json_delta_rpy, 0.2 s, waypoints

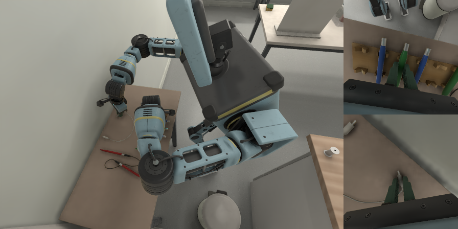R 577 -157 17, 22 -4 -98, 45 -88 13, 13. L 377 -10 24, 0 0 -100, 43 90 0, 14. Base. Camera 367 399 750, -10 -54 -84, -97 23 -4

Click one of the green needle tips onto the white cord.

{"right": {"position": {"x": 0.0, "y": 0.0, "z": -1.0}}, "left": {"position": {"x": 0.0, "y": 0.0, "z": 6.0}, "grip": 0.00}, "base": {"forward": -0.1, "left": -0.1, "turn_left": 0.0}}
